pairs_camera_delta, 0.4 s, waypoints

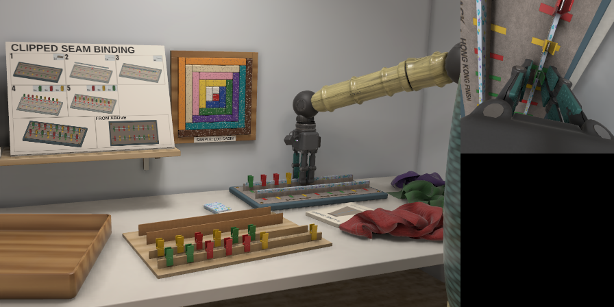R 234 73 1608, -2 98 19, -36 -18 91, 28. Base. Camera 1200, 2 -98 -19

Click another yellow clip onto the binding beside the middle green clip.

position x=+0 y=-12 z=-2 rotation rx=+0.1 ry=+0.0 rz=-0.1 | base forward=+0 left=+0 turn_left=+0.0
